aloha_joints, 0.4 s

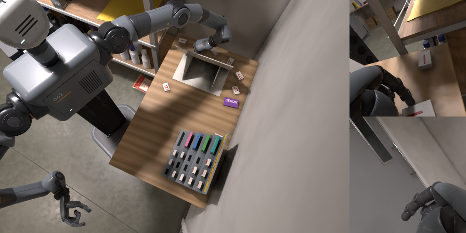R joints 41 83 -122 105 -62 -86 -122, 420 -368 116, 87 44 -21, 47 -87 14, 23, tips 16 19 123, 26 74 125, 6 44 75, -13 40 67. L joints 29 84 -108 39 -34 81 -10, 169 688 16, -12 13 -98, 68 73 1, 17, tips 17 -23 123, 26 -69 125, 6 -44 75, -13 -41 66. Torso joints 780. Base. Camera 614 0 1145, -21 22 -95, 72 69 0
[0.511, 1.457, -1.890, 0.677, -0.602, 1.406, -0.179, 0.18, 0.017, -0.023, 0.123, 0.026, -0.069, 0.125, 0.006, -0.044, 0.075, -0.013, -0.041, 0.066, 0.718, 1.450, -2.123, 1.827, -1.086, -1.497, -2.121, 0.24, 0.016, 0.019, 0.123, 0.026, 0.074, 0.125, 0.006, 0.044, 0.075, -0.013, 0.040, 0.067, 0.780, 0.000, 0.000, 0.000]

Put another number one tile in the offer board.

[0.532, 1.503, -1.887, 0.735, -0.626, 1.402, -0.164, 0.00, 0.018, -0.039, 0.120, 0.024, -0.054, 0.121, 0.006, -0.044, 0.070, -0.013, -0.041, 0.062, 0.718, 1.450, -2.123, 1.826, -1.087, -1.497, -2.120, 0.25, 0.016, 0.019, 0.123, 0.025, 0.074, 0.125, 0.006, 0.044, 0.074, -0.013, 0.040, 0.067, 0.780, 0.000, 0.000, 0.000]
